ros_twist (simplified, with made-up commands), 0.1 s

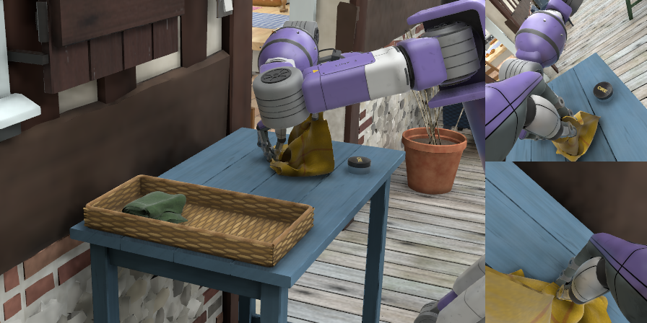R 550 -149 797, -4 -1 -100, 99 15 -4, 0, tips 15 38 126, 22 51 126, 3 49 125, -13 47 121. L 402 -52 952, 0 0 -100, -7 100 0, 0, tips 16 -39 126, 23 -51 126, 3 -50 125, -12 -47 122. Base. Camera -189 1675 1450, 39 -86 -32, -91 -41 1

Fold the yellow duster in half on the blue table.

right_twist: {linear: {x: 0.005, y: 0.003, z: 0.020}, angular: {x: 0.00, y: 0.00, z: 0.00}}
right_gripper: {position: 0.000}
right_thumb: {thumb_x: 0.000, thumb_y: 0.000, thumb_z: 0.000}
right_index: {index_x: 0.000, index_y: 0.000, index_z: 0.000}
right_middle: {middle_x: 0.000, middle_y: 0.000, middle_z: 0.000}
right_ring: {ring_x: 0.000, ring_y: 0.000, ring_z: 0.000}
left_twist: {linear: {x: 0.000, y: 0.000, z: 0.000}, angular: {x: 0.00, y: 0.00, z: 0.00}}
left_gripper: {position: 0.000}
left_thumb: {thumb_x: 0.000, thumb_y: 0.000, thumb_z: 0.000}
left_index: {index_x: 0.000, index_y: 0.000, index_z: 0.000}
left_middle: {middle_x: 0.000, middle_y: 0.000, middle_z: 0.000}
left_ring: {ring_x: 0.000, ring_y: 0.000, ring_z: 0.000}
cmd_vel: {linear: {x: 0.000, y: 0.000}, angular: {z: 0.00}}
